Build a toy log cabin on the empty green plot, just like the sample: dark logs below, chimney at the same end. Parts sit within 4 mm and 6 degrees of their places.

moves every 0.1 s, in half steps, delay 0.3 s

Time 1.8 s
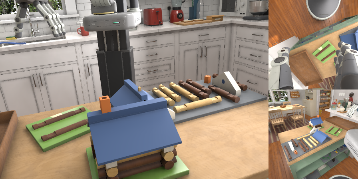C522 R402527482500600500599500485152t500408676i530590678m500590678r470590678e446403552

hold
B504500506
B515500521
B528501539
R503502492 B536502550
B536502549
B528501538
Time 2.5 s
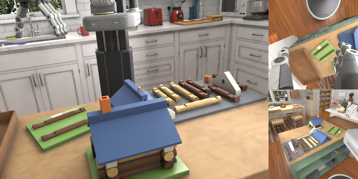C522 R407526476500600499599500489152t500408676i530590678m500590678r470590678e447403549

B515500521
R497498506
R497498506
hold
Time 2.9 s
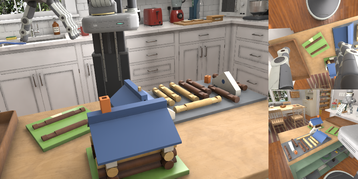C522 R423527455500600500600500502152t500408676i530590678m500590678r470590678e453403533

hold
hold
Ri500503499r500503499
Ri500513494r500513494
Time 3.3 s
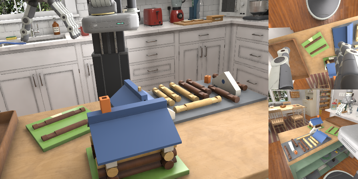C522 R423527455500600500600500503152t500408676i530590678m500590678r470590678e454403533

Ri500520490r500520490
Ri500528482r500528482
Ri500522485r500522485
Ri500515489r500515489
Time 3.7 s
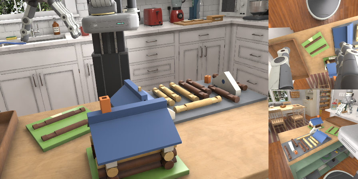C522 R424527455500600500600500503152t500408676i530597675m500590678r470597675e454403533

Ri500507494r500507494
hold
Rt500501500m500499500
R508500500t500509500m500491500
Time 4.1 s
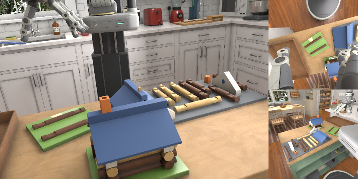C522 R424527455500600500600500503152t500407676i530624658m500590678r470624658e454403533

R524500499t500512500m500488500
R550504499500496497500t500511500m500489500
R575512500500494494500t500509499m500490499
R593520499500494494500t500508499m500489499
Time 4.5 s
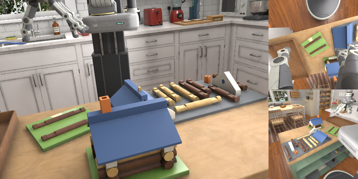C522 R425527455500600500600500503149t500412677i530620661m500584679r470620661e454403533

R602522499501494496500t500507500m500489500
R605524502500494494500t500507500m500488500
R606524503500494494500t500507500m500488500
R605524505500494494500t500508500m500488500
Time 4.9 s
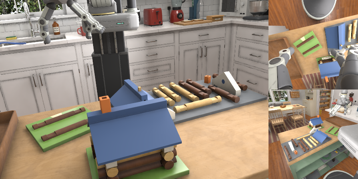C522 R442530455503600500600497507123t500424676i530620661m500570678r470620661e457403534

R605524507502494493500t500508500m500488500
R604524510500494492500t500508500m500488500
R603524514499494493500t500509500m500488500
R602524519500494494500t500509500m500488500
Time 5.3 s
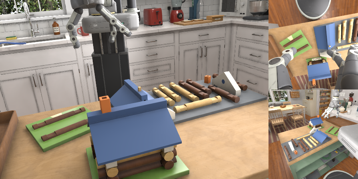C522 R466535456507600501599493511101t500432676i530620661m500556678r470620661e462404532

R601526522502492493500t500510500m500488500e531508489
R600526526500492492500t500510500m500488500
R598526530500494492500t500510500m500488500
R598526536502494493500t500511500m500495500
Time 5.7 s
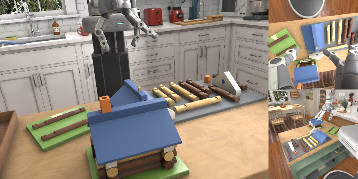C522 R489541460511599502598489516078t500441676i530620661m500542678r470620661e467405530

R597528540502492493500t500511500m500495500
R594530543502492493500t500512500m500497500
R590530547500494494500t500512500
R588532551502494493500t500513499
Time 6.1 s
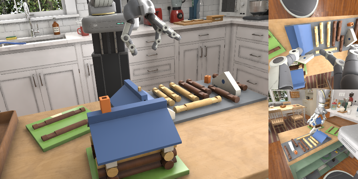C522 R512547467515599504596484521056t500452676i530620661m500531678r470620661e474407528

R587532555500494492500t500504499m500494499
R584536555502494493500t500511497i500501499m500481494r500501499e540516495
R581536558502494493500t500502500i500504496m500498500r500504496
R580540559502494493500t500510498i500502498m500492497r500502498
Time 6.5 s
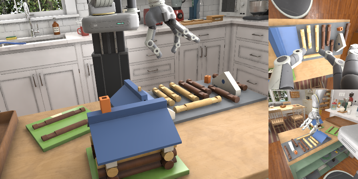C522 R532554478520598506595480525039t500465676i530620661m500528678r470620661e481410525

R575544561502494493500t500501501i500503497m500511503r500503497
R573550561500494494500t500500501
R570558558500494494500i500503497r500506494
R560566551502494493500i500503497
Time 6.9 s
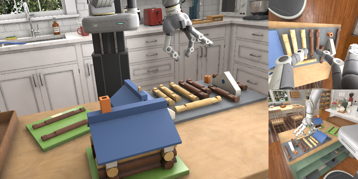C522 R550563491523597508592475529023t500472675i530619662m500518676r470619662e490414524

R547572540
R528566523500498497500
R513552510i500506495
R503530503i500506495
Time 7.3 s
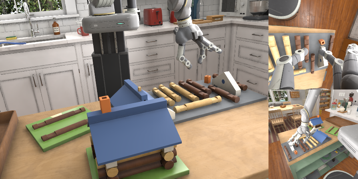C522 R565577503526596510590472533033t500471676i530616664m500527678r470619662e501423519

R497510500
Ri500505496
Ri500505496
Ri500505496
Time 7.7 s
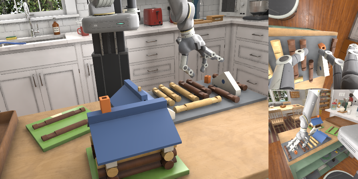C522 R568586505527596510590471534034t500471676i530618663m500527678r470619662e507431514

R499508499i500504496
R500520500i500503497
R501522499
R500518497
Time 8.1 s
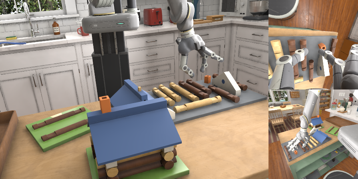C522 R568586505527596510590471534034t500471676i530622659m500527678r470619662e507432513

R497510503
R496504510
R491500525
R485500542
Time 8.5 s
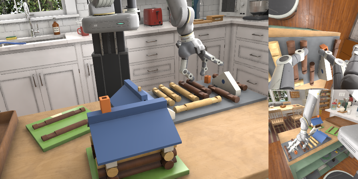C522 R567591505527596510590471534034t500471676i530624657m500527678r470619662e508435511

R485500539
R490500524
R496492510
R500482500
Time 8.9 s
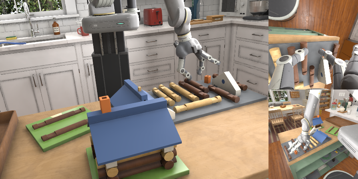C522 R565591512527596510590471534033t500471676i530624657m500527678r470619662e508434511

R491484503498500507500
R476496509494500517500
R469504514491500522500
R472504511491500525500
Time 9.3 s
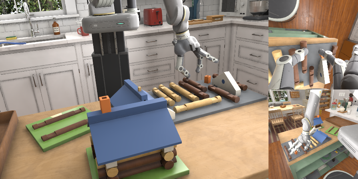C522 R564589513527596510590472534034t500471676i530625657m500527678r470619662e507432513

R477502505491500525500e554498584
R490500501493500515500
R497500500
hold
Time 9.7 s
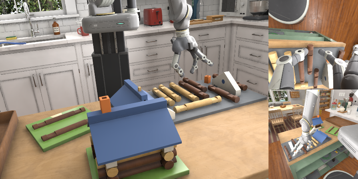C522 R558589516511599505593489535034t500471676i530625657m500527678r470619662e517429529

hold
R500514500
R500526500500498500500
R499532499
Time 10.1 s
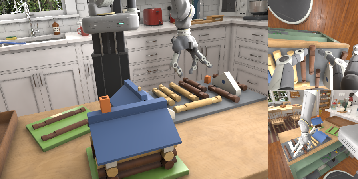C522 R557589516506600502593494535034t500471676i530625657m500527678r470619662e521429535

R499528499
R500522500500500500500
R500514500
R500508500
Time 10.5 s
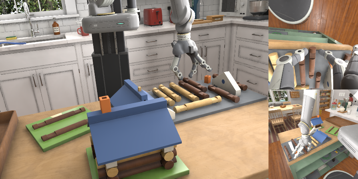C522 R557595516506600502593494536034t500471676i530625657m500527678r470619662e523432533

hold
hold
Rt500504500m500496500
Rt500505500m500495500
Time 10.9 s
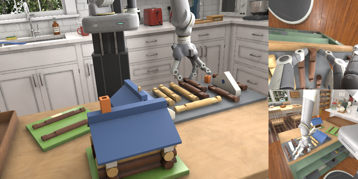C522 R557598516506600502593494536034t500471676i530625657m500527678r470619662e525435531

Rt500505500
Rt500505500m500495500
Rt500505500m500495500
Rt500502500m500499500
Rt500509497i500497503m500485495r500504496
Rt500519492i500493506m500471486r500501499
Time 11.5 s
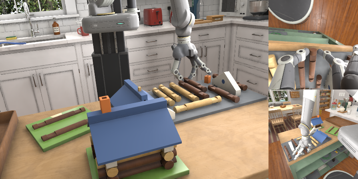C522 R557598516506600502593494536024t500475676i530625657m500523678r470619662e525435531

R500496500t500527487m500460478r500497503
R500480500i500492506m500462480r500495504
R499462499t500527488i500492506m500461480r500494504
R490440493500506500500t500526488i500492506r500494504
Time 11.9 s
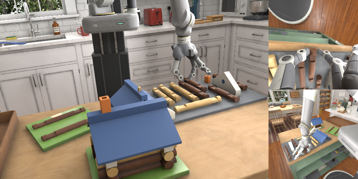C522 R557598516506600502593494536020t500477676i530622659m500520678r470618663e525435531

R479424481500514500500i500492505r500495504
R458426465500526500500i500492505r500493504
R440440449500536500500i500492505
R430456439499544501500i500492505
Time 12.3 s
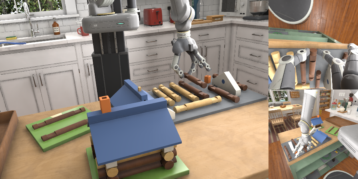C522 R556589515506600502594494534018t500478675i530613667m500520677r470611668e521429534

R426466435500548503500i500493504r500495503
R425474434501548501500r500495503e469482491
R422480431500548500500
R421486432499550501500i500498501r500498501
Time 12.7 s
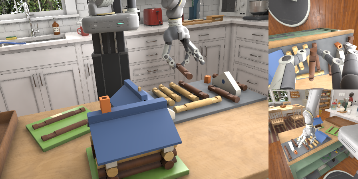C522 R544576504507600500599493509018t500478675i530603673m500520677r470604672e509418536

R421488432499550501500
R423490432499550501500
R422492431499550501500
R422494431499550501500
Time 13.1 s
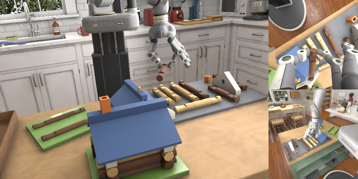C522 R525571488506600498594494466018t500478675i530599675m500520677r470599675e500415531

R422496431499550501500
R421496429499550501500
R419498431499548501500e499518470
R421500432499548501500e503522469
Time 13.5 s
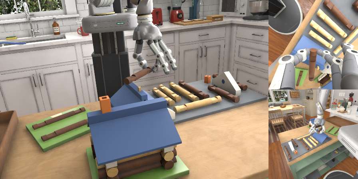C522 R509569474504600496577494437018t500478675i530598675m500520677r470599675e496415527

R423500432499550501500e501524463
R422500431499550501500
R421502429500550503500
R422504431500550503500
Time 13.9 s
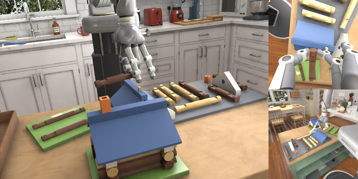C522 R492569459502600494548494412018t500478675i530598675m500520677r470599675e495419519

R422504431499548501500
R421506432499548501500
R421508432499550501500
R422510431499550501500
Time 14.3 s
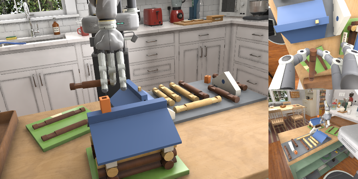C522 R474569443498600495511495401018t500478675i530598675m500520677r470599675e495426509

R422512431499548501500
R423518432499548501500e484568446
R423522432499548501500e481574446
R425530434499548501500e471578447
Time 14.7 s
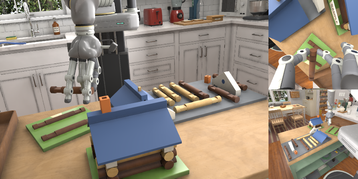C522 R457571427496600496472495404018t500478675i530598675m500520677r470599675e492437497

R428538437497546500500e461580448
R441550448497538500500
R455558460499528501500
R476554478499516501500
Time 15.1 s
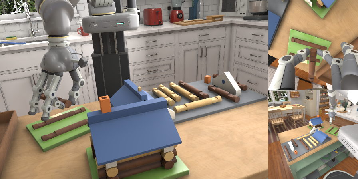C522 R439576412494600498439495421018t500478675i530598675m500520677r470599675e487454485

R490540493
R499520499
hold
hold
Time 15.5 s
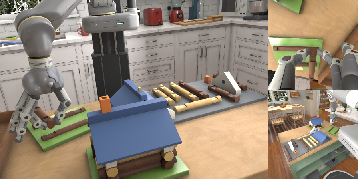C522 R429588403493600500422495437018t500478675i530598675m500520677r470599675e479471477

hold
R503506503499500499500
R503512503497498497500
R500516503
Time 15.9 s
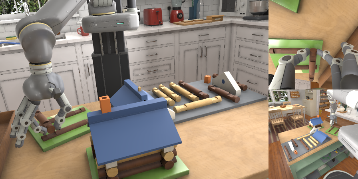C522 R429591403493600499422494437018t500478675i530598675m500520677r470599675e479472476

R500518503499500499500
R501520501
R500516500
R500512500
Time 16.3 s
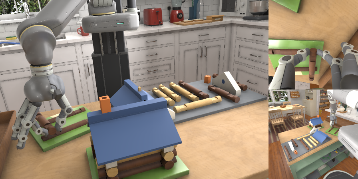C522 R429593403494600498423494437018t500478675i530598675m500520677r470599675e478472476

R500508500
hold
hold
hold
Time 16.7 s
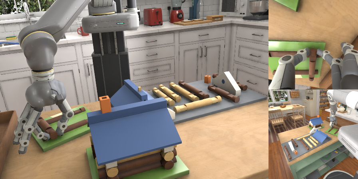C522 R430597404495600498423494437018t500478675i530598675m500520677r470599675e478474475

Rt500513495m500479492r500499500
Rt500499500m500499500r500501500
Rt500498500m500501500r500501500
Rt500497500m500502500
R500502500t500497500m500503500r500499500
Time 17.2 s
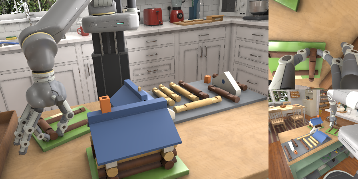C522 R430597404495600497423494437019t500478675i530598675m500521678r470599675e478474475

Rt500495500i500508496m500504500r500506496
Rt500494501i500516491m500504500r500512492
Rt500494501i500516490r500515490
Rt500494501i500511492r500516489
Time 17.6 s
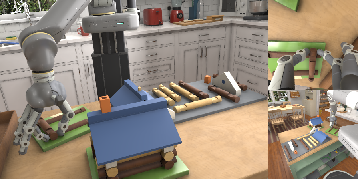C522 R429597404495600497423494437025t500475675i530598675m500524678r470599675e478475475

Rt500494501i500505496r500514490
R500492500t500494501i500506495r500510492
R500474500t500494501i500514488
R511450503499494501500t500499500r500502498
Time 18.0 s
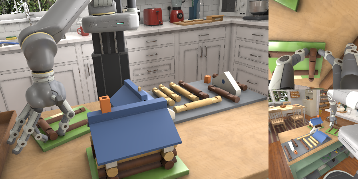C522 R429597404495600497423494437032t500472675i530612668m500527678r470617664e478475475

R528430509500484500500t500502500r500504496e529448522
R555428517500474500500t500503500i500508493r500504496e536436529
R577442523500462500500i500505496e543434536
R593456527501454501500i500504496r500504496
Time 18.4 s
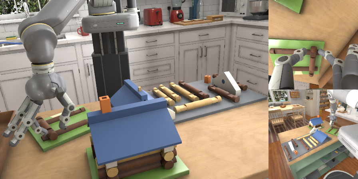C522 R431589404495600497425494434037t500467676i530620662m500527678r470621660e479470477

R601468530503450500500i500501499r500503497
R603474529503448500500
R601480530501448499500
R603484531500448500500
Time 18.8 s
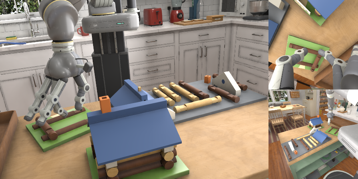C522 R449577409496600495448493415034t500470676i530625657m500527678r470622660e489456485

R604488530500448500500r500503497
R606492529501450499500e532478533
R603494529501450499500
R603496531503448500500r500503497
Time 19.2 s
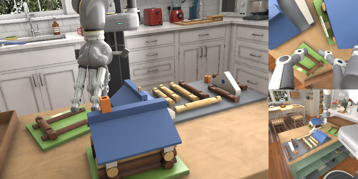C522 R472573416498600493487493401034t500470676i530625657m500527678r470621661e496445494

R604494530500448500500
R604496530500448500500r500503497
R604498530501448499500r500503497
R606500529501448499500r500506494
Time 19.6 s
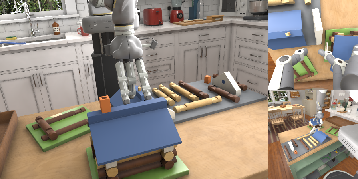C522 R495572423501600494526494404034t500470676i530625657m500527678r470619662e502440501

R603502529500450500500e528502520
R603502531500450500500e529506519
R604502530501448499500e525508515
R603504529501448499500
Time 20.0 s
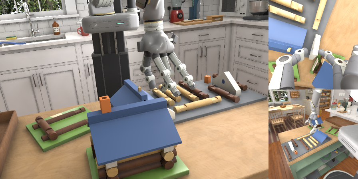C522 R519572429503600495562494422034t500470676i530625657m500527678r470618663e506438506

R603506529500448500500
R604506530500448500500
R604508530501450499500
R603510529500450497500
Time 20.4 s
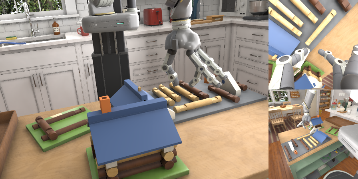C522 R542572436505600497588495453034t500470676i530625657m500527678r470619662e513440510

R601514530500448497500
R604516530499448499500e535544505
R601522530500450500500e538554505
R594532528500454500500e535562499
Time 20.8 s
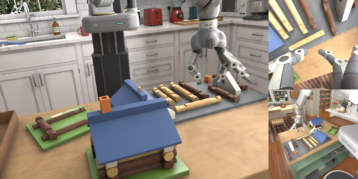C522 R565575443506600499599494491034t500470676i530625657m500527678r470619662e519445511

R580544523501460499500e531568498
R556550515500472497500e524562493
R527546508500486497500
R507530502
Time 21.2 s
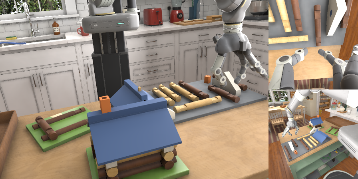C522 R587581449505600502596495529034t500470676i530625657m500527678r470619662e527457511

R499512499
hold
hold
hold
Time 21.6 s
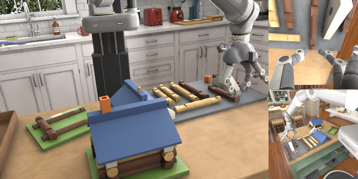C522 R593589451505600503592494538034t500470676i530625657m500527678r470619662e530468510

R500514500
R500528500
R500532500
R500528500
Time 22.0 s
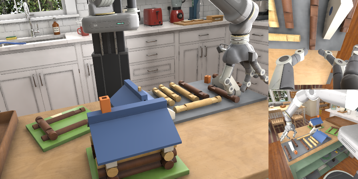C522 R593589451506600503592494538034t500470676i530625657m500527678r470619662e530468510

R499522501
R499516501
hold
R499502499
